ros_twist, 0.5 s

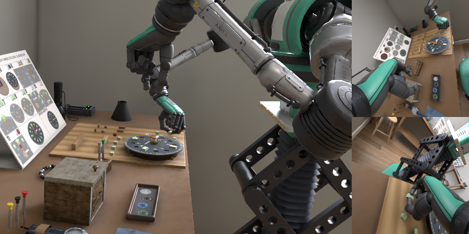R 332 -281 797, 7 17 -98, -92 40 0, 1, tips 18 34 106, 18 57 108, 7 43 70, -10 40 62, -21 39 56. L 401 230 1062, 0 0 -100, -57 82 0, 17, tips 15 -24 124, 15 -69 126, 7 -43 74, -10 -40 66, -21 -39 60. Base. Camera 386 1011 1206, -5 -97 -26, -99 3 10

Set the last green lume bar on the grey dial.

right_twist: {linear: {x: 0.054, y: 0.173, z: 0.053}, angular: {x: 0.00, y: 0.00, z: 0.05}}
right_gripper: {position: 0.000}
right_thumb: {thumb_x: 0.000, thumb_y: 0.000, thumb_z: 0.000}
right_index: {index_x: 0.000, index_y: 0.000, index_z: 0.000}
right_middle: {middle_x: 0.000, middle_y: 0.000, middle_z: -0.009}
right_ring: {ring_x: 0.000, ring_y: 0.002, ring_z: -0.008}
right_little: {little_x: -0.002, little_y: 0.001, little_z: -0.005}
left_twist: {linear: {x: 0.000, y: 0.000, z: 0.000}, angular: {x: 0.00, y: 0.00, z: 0.00}}
left_gripper: {position: 0.018}
left_thumb: {thumb_x: 0.000, thumb_y: 0.000, thumb_z: 0.000}
left_index: {index_x: 0.000, index_y: 0.000, index_z: 0.000}
left_middle: {middle_x: 0.000, middle_y: 0.000, middle_z: 0.000}
left_ring: {ring_x: 0.000, ring_y: 0.000, ring_z: 0.000}
left_little: {little_x: 0.000, little_y: 0.000, little_z: 0.000}
cmd_vel: {linear: {x: 0.000, y: 0.000}, angular: {z: 0.000}}
